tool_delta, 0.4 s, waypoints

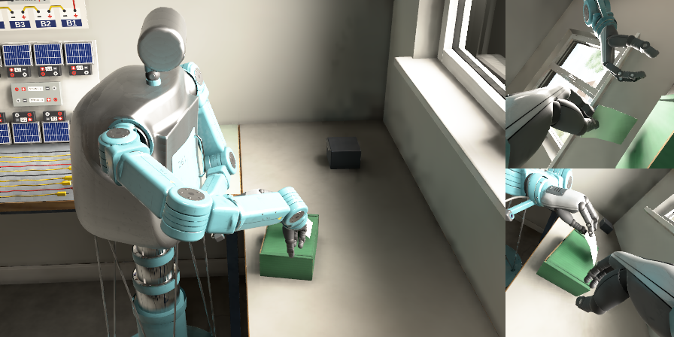R 89 958 1311, 0 100 0, 33 0 94, 30, tips 15 25 124, 21 69 125, 4 69 126. L 62 939 1466, 91 40 10, -41 87 26, 0, tips 15 -42 124, 20 -53 125, 4 -51 126. Base. Camera 1898, -1 48 88, 100 2 0

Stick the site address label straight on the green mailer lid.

R499499500t500499500i500500500m500501499 L505538501500500500501t499487495i499508497m500506496 B500500500
